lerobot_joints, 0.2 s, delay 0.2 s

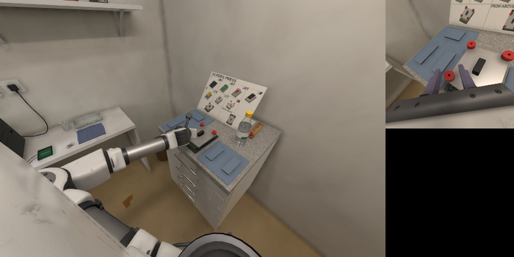R joints -101 98 98 125 143 47 -73, 717 319 86, 77 31 -55, 38 -93 0, 42. Torso joints 624. Base. Camera 245 40 555, 68 36 -64, 46 -89 0
{"j1.pos": -100.8, "j2.pos": 98.3, "j3.pos": 98.4, "j4.pos": 125.0, "j5.pos": 142.5, "j6.pos": 46.9, "j7.pos": -73.4, "grip.pos": 38, "t1.pos": 623.8, "forward.pos": 0.0, "left.pos": 0.0, "turn_left.pos": 0.0}

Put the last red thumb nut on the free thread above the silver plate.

{"j1.pos": -92.7, "j2.pos": 97.7, "j3.pos": 96.2, "j4.pos": 132.8, "j5.pos": 145.8, "j6.pos": 65.6, "j7.pos": -85.8, "grip.pos": 35, "t1.pos": 623.7, "forward.pos": 0.0, "left.pos": -0.1, "turn_left.pos": 0.0}
